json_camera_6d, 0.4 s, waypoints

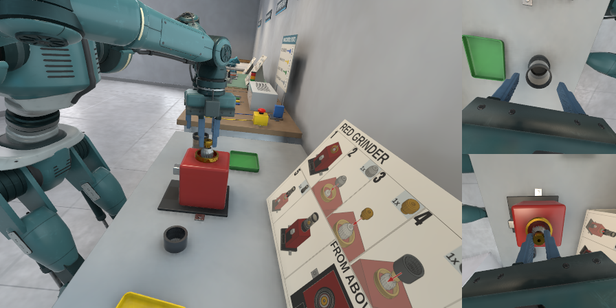R -58 -31 592, -10 90 43, 98 1 21, 21. L -105 -97 827, -10 90 43, -99 -14 8, 77. Base. Camera 408, 11 -90 -43
{"right": {"position": [-0.058, -0.031, 0.592], "rotation": [-0.185, -0.441, 0.878, 0.978, 0.009, 0.211], "gripper": 0.021}, "left": {"position": [-0.105, -0.097, 0.827], "rotation": [-0.132, 0.415, -0.900, -0.986, -0.144, 0.079], "gripper": 0.077}, "base": [0.000, 0.000, 0.000]}

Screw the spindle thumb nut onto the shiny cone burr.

{"right": {"position": [-0.058, -0.029, 0.592], "rotation": [0.343, -0.373, 0.862, 0.934, 0.232, -0.271], "gripper": 0.035}, "left": {"position": [-0.104, -0.096, 0.827], "rotation": [-0.131, 0.414, -0.901, -0.987, -0.143, 0.078], "gripper": 0.077}, "base": [0.000, 0.000, 0.000]}
